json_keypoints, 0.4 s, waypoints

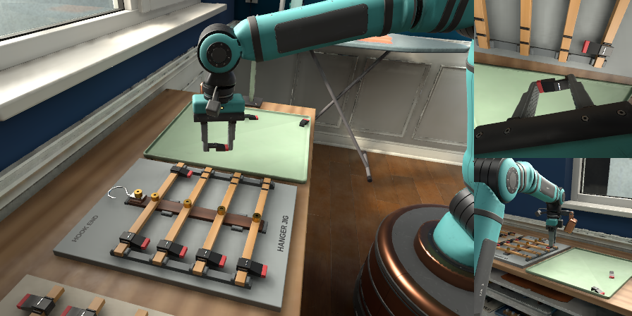R 841 132 85, 0 0 -100, 96 27 0, 49. Base. Camera 738 764 467, 7 -83 -55, -99 -12 4
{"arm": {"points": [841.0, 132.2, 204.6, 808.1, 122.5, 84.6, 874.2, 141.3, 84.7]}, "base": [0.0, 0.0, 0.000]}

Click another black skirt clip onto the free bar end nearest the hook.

{"arm": {"points": [847.2, 181.0, 192.8, 817.5, 182.0, 72.9, 876.4, 180.5, 72.8]}}
